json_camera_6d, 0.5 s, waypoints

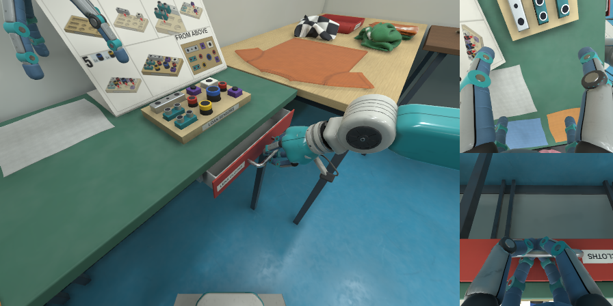R 102 4 447, -50 23 84, -86 -18 -47, 0, tips 0 -7 121, 4 0 123, 0 6 122, -4 0 123. L -232 -156 272, 1 69 72, 98 15 -16, 126, tips 0 73 123, 73 0 123, 0 -73 123, -73 0 123. Base. Head 0 46. Camera 1038, 0 -69 -72
{"right": {"position": [0.102, 0.004, 0.447], "rotation": [-0.047, 0.957, -0.287, -0.865, -0.183, -0.467], "gripper": 0.000, "thumb": [0.000, -0.007, 0.121], "index": [0.004, 0.000, 0.123], "middle": [0.000, 0.006, 0.122], "ring": [-0.004, 0.000, 0.123]}, "left": {"position": [-0.232, -0.156, 0.272], "rotation": [0.217, -0.704, 0.676, 0.976, 0.151, -0.155], "gripper": 0.126, "thumb": [0.000, 0.073, 0.123], "index": [0.073, 0.000, 0.123], "middle": [0.000, -0.073, 0.123], "ring": [-0.073, 0.000, 0.123]}, "base": [0.000, 0.000, 0.000], "head": [0.000, 0.801]}

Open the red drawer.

{"right": {"position": [0.197, 0.063, 0.386], "rotation": [-0.047, 0.957, -0.286, -0.866, -0.181, -0.467], "gripper": 0.000, "thumb": [0.000, 0.013, 0.107], "index": [-0.026, 0.000, 0.096], "middle": [0.000, -0.024, 0.096], "ring": [0.028, 0.000, 0.095]}, "left": {"position": [-0.232, -0.156, 0.271], "rotation": [0.216, -0.706, 0.675, 0.976, 0.151, -0.155], "gripper": 0.126, "thumb": [0.000, 0.073, 0.123], "index": [0.073, 0.000, 0.123], "middle": [0.000, -0.073, 0.123], "ring": [-0.073, 0.000, 0.123]}, "base": [0.000, 0.000, 0.000], "head": [-0.002, 0.801]}
